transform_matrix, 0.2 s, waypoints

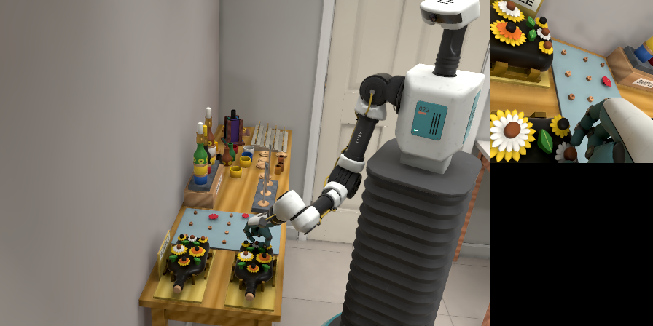R 378 -387 66, 0 0 -100, -16 -99 0, 9, tips 18 30 107, 18 63 107, 7 44 65, -10 42 57, -22 41 52. Base. Camera 1440 233 977, -75 -48 -45, -55 83 4
matrix: 0.988 -0.155 -0.001 0.378 -0.155 -0.988 -0.001 -0.387 -0.001 0.001 -1.000 0.066; gripper: 0.009; thumb: 0.018 0.030 0.107; index: 0.018 0.063 0.107; middle: 0.007 0.044 0.065; ring: -0.010 0.042 0.057; little: -0.022 0.041 0.052
base: 0.000 0.000 0.000

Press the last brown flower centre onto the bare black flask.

matrix: 0.988 -0.155 0.000 0.377 -0.155 -0.988 -0.001 -0.387 0.001 0.001 -1.000 0.071; thumb: 0.018 0.030 0.106; index: 0.018 0.064 0.107; middle: 0.007 0.044 0.071; ring: -0.010 0.041 0.063; little: -0.022 0.040 0.055
